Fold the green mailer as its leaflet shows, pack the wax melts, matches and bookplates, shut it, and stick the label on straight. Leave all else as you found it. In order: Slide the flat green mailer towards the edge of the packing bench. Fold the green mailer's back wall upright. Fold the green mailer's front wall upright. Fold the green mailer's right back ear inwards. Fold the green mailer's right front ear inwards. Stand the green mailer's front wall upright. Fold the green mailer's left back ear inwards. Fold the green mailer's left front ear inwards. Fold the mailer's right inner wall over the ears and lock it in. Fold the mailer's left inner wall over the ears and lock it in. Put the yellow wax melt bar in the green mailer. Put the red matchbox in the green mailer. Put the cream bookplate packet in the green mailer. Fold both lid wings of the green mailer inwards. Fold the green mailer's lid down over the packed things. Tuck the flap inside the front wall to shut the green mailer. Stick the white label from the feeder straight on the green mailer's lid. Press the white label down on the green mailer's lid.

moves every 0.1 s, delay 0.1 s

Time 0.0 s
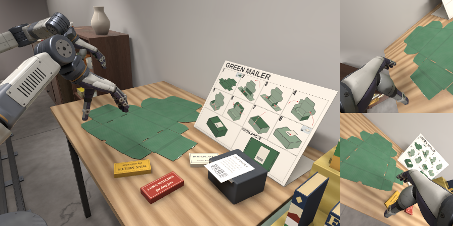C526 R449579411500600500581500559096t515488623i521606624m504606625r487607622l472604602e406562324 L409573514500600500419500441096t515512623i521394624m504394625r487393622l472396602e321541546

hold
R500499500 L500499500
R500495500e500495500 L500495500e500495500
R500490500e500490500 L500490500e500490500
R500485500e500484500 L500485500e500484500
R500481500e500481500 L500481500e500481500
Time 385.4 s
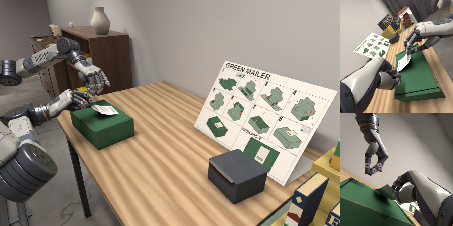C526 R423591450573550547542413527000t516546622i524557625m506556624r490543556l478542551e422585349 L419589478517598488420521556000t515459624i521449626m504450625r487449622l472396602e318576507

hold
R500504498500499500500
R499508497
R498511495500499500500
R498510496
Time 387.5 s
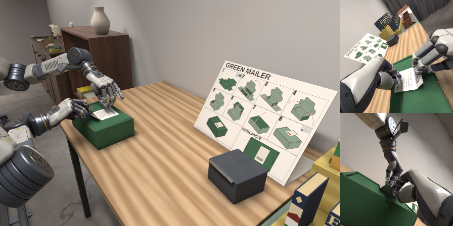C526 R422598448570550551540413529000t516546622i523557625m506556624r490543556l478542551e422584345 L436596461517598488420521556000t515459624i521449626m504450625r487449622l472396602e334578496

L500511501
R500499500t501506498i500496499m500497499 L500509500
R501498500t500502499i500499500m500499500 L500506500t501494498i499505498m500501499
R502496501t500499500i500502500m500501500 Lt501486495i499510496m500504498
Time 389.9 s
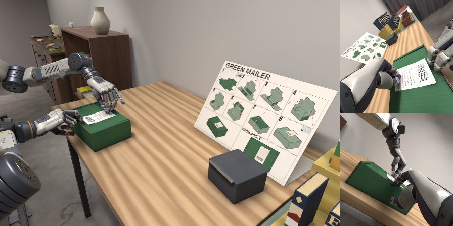C526 R411608437552570549552429547036t515524624i525574626m507576626r490540566l479539560e422581334 L436601460518598488420521556000t514454622i520448626m504451624r487449622l472396602e333580495

R507515505i499492499m499489500
R507515504496500503500i499491499m500487500
R504515501i499489498m500485498
Ri498488498m500482497
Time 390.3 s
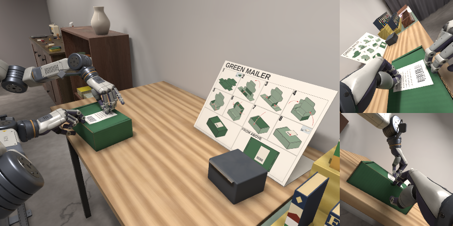C526 R412608438551571548552430548038t515524624i524576626m506579627r490540566l479539560e423580335 L436601460518598488420521556000t514454622i520448626m504451624r487449622l472396602e333580495

Ri498487498m499480497
R503511500i498486498m499479496
R503505500i498485497m499478495
R503498500i498485497m500477494
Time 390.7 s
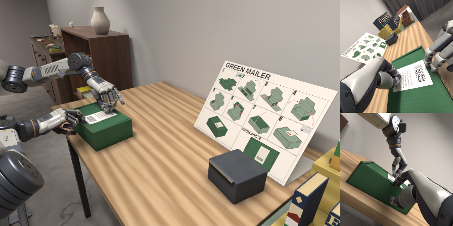C526 R413607439551571548552429548036t515524624i524574626m506577627r490540566l479539560e423580335 L436601460518598488420521556000t514454622i520448626m504451624r487449622l472396602e333580495

R502493499m500478493
R498490496i499490497m499481493
R493490492
R488493489i501500500m499493496
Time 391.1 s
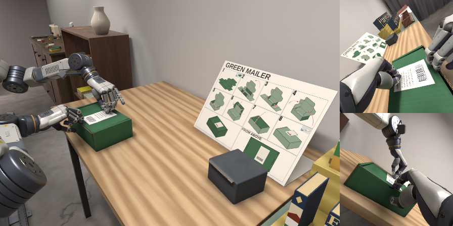C526 R413604438550573546554432550022t515524624i522561624m506561624r490540566l479539560e424579335 L436601460517598487420521556000t514454622i520447626m504451624r487449622l472396602e333580495

R484498487i501508502m500504501e496502495
R487507489i501509503m501513504
R493517494i501507502m501514505
R500523499i500504501
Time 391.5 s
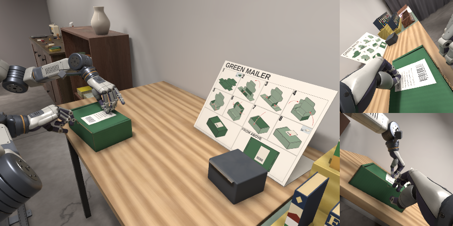C526 R407604434549574546554433550023t515525624i523566625m506560622r490540566l479539560e422580333 L437601460517598487420521556000t514454622i520447626m504451624r487449622l472396602e333580495

R503521503
R506514506i500501500
R509507508
R509503508
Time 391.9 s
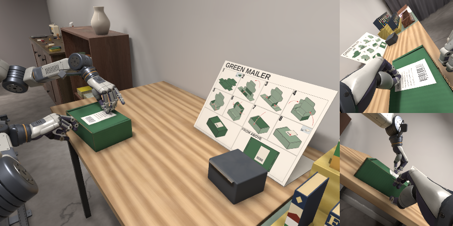C526 R408611434549574546554433550030t515524624i524569626m506569625r490540566l479539560e421581333 L437601460517598488420521556000t514454622i520447626m504451624r487449622l472396602e333580495

R508502506
R505501504m500502500
hold
R502501501
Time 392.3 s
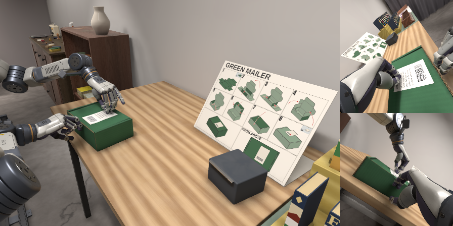C526 R411612436549574546554432550029t515524624i524569625m506567625r490540566l479539560e421581334 L437601460517598488420521556000t514454622i520448626m504451624r487449622l472396602e333580495

Rm500503501
Rm500504501
L499503500
L494503495
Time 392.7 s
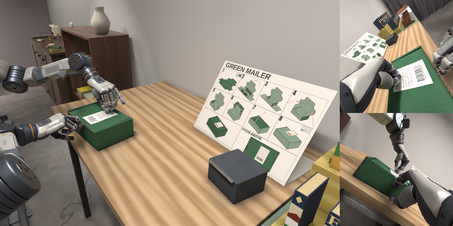C526 R411612436549574546554432550029t515524624i524569625m506568625r490540566l479539560e421581334 L437601460517598488420521556000t514454622i520448626m504451624r487449622l472396602e333580495

Rm500504501 L487503489
L482503485
L480503484
L480503483
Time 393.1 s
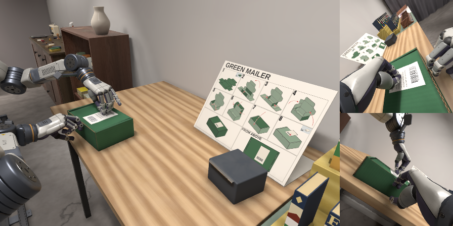C526 R411612436549574546554432550030t515524624i524569625m506569625r490540566l479539560e421581334 L433601457518598488420521556000t514454622i520448626m504451624r487449622l472396602e330582495

L481503484
L481503483
L481503484
L486503489
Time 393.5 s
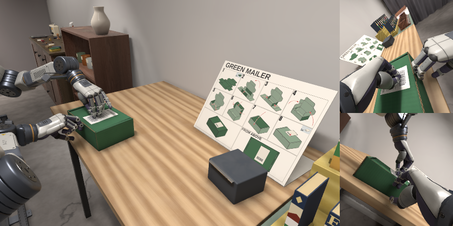C526 R411612436549574546554433550030t515524624i524569625m506569625r490540566l479539560e421581334 L425601450518598488420522556000t514453622i520447626m504451624r487449622l472396602e324585494

L493502495
L501495500
Rm501504501 L506487502
L520485507
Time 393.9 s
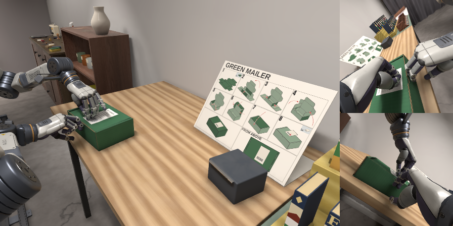C526 R411612437549574546554433550030t515524624i524569625m506570625r490540566l479539560e421581334 L422601448517598488420521556000t514453622i520447626m504451625r487449622l472396602e323586494

Rm501501501 L535492512
Rm500499500 L544498516
Rm499497499 L543502516
L529508511
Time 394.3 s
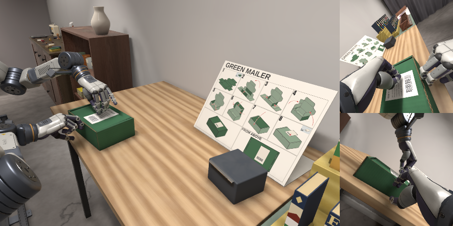C526 R411612437549574546554433550031t515524624i524569625m507572626r490540566l479539560e421581334 L433597452517598487420521556000t514453622i520447626m504451625r487449622l472396602e333581493

L513514505
L503512501t503490496i500511496m501503499
L500506500t502499499i501506498m500501500
L494503495t501504500i501503499m500499501
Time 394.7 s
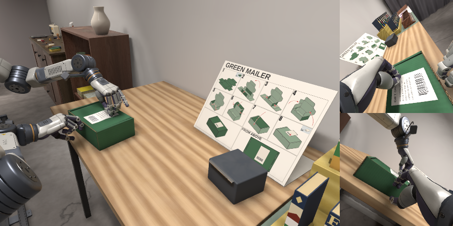C526 R411612437549574546554433550030t515524624i524569625m506570625r490540566l479539560e421581334 L441601455517598487420521556000t514454622i520447626m504451624r487449622l472396602e338579491

L487503489t501501499i500504498
L481503484t501491497i499509497m500502499
L479504483t503483493i498513495m500504498
L479503483t503483493
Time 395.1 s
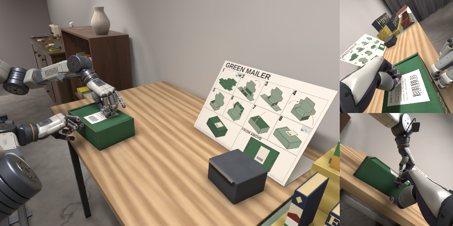C526 R411612437549574546554433550030t515524624i524569625m506570625r490540566l479539560e421581334 L438601451517598488420521556000t515456622i522448626m504451625r487449622l472396602e335581491

L480503484t503483493i498513494m501504498
L481503484i498513494
L481503483
L485503487t503485493
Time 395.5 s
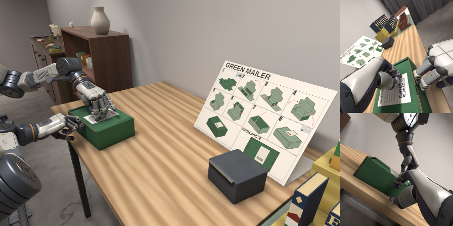C526 R411612437549574546554433550030t515524624i524569625m506570625r490540566l479539560e421581334 L430601445518598488420522556000t514453622i523449626m504451624r487449622l472396602e330585491

L492502494
L498495501t503487494i498512495m500504498
L501487506t501496497i499507497m500502499
L506485520t500505500i500503499m499499500
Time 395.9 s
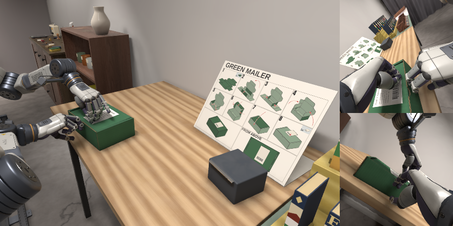C526 R411612437549574546554433550030t515524624i524569625m506570625r490540566l479539560e421581334 L426601442517598488420521556000t514453622i522448626m504451625r487449622l472396602e328586490

L510491536i500503500m500499501
L512498548i500502500
R500500501 L513500549
L510504537
